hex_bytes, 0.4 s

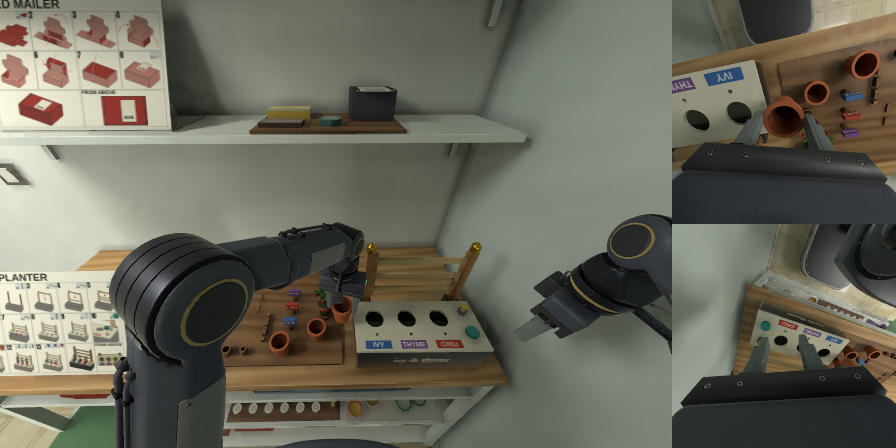R 354 389 219, -7 99 15, -90 0 -44, 41. L 16 535 366, 0 100 -2, -96 0 26, 57. Base. Camera 721, 0 59 81, 100 0 0

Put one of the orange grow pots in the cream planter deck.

8037FA8028008008009F66DE4B08537E67EA7D4911800800800
